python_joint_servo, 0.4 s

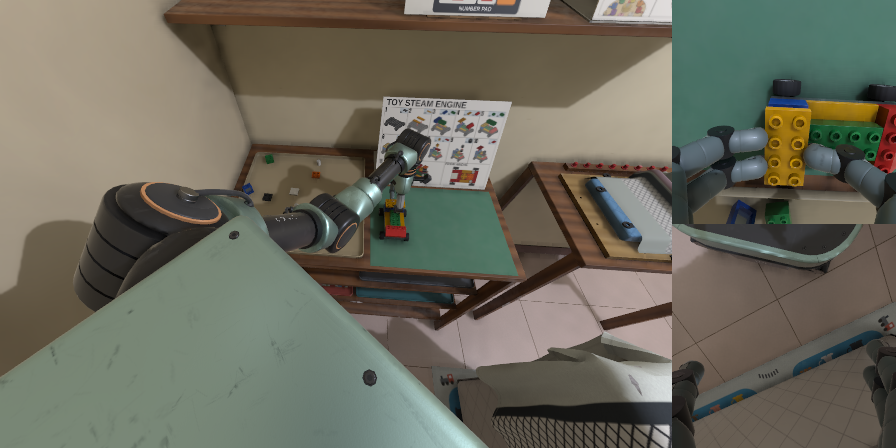R joints -29 11 64 16 -36 -23, 103 -331 522, 0 0 -100, 97 26 0, 126, tips 0 -75 146, 12 74 147, -12 74 147. L joints 41 4 55 3 -96 38, 620 270 865, 0 -1 -100, -77 -64 0, 25, tips 0 23 130, 12 -19 130, -12 -19 130. Torso joints 770. Base. Head 44 56. Camera 104 49 1519, 40 39 -83, 69 -72 0
right.servo_j([-0.506, 0.191, 1.118, 0.282, -0.620, -0.397])
right.gripper.move(0.126)
right.move_thumb(0.000, -0.075, 0.146)
right.move_index(0.012, 0.074, 0.147)
right.move_middle(-0.012, 0.074, 0.147)
left.servo_j([0.711, 0.066, 0.967, 0.059, -1.678, 0.659])
left.gripper.move(0.025)
left.move_thumb(0.000, 0.023, 0.130)
left.move_index(0.012, -0.019, 0.130)
left.move_middle(-0.012, -0.019, 0.130)
torso.move(0.770)
base.move(0.000, 0.000, 0.000)
head.move(0.766, 0.975)

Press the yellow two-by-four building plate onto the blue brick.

left.servo_j([0.708, 0.066, 0.954, 0.059, -1.662, 0.659])
left.gripper.move(0.010)
left.move_thumb(0.000, 0.015, 0.126)
left.move_index(0.012, -0.014, 0.128)
left.move_middle(-0.012, -0.014, 0.128)
head.move(0.764, 0.975)
